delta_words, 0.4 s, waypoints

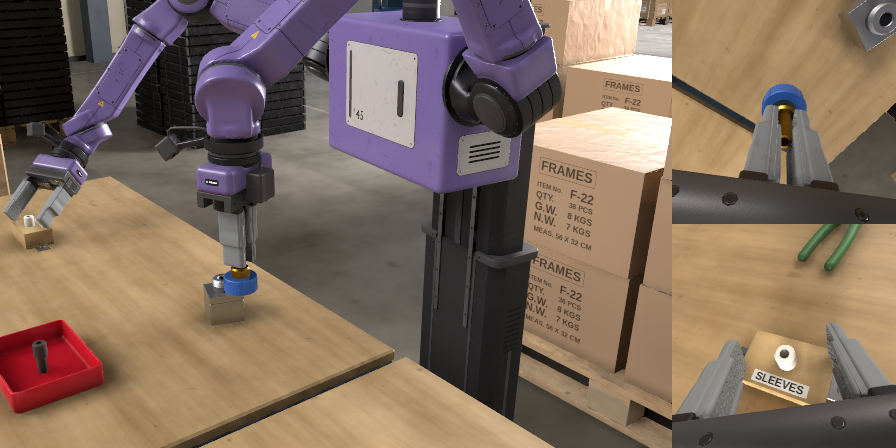R -561 469 1259, -35 58 -74, -90 0 43, 70. L -119 366 846, 0 100 0, 45 0 89, 12. Base. Camera 520, 0 36 93, 100 0 0

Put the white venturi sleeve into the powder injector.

R right 0 close 70 L right 0 tipaway 0 close 12 B500500501
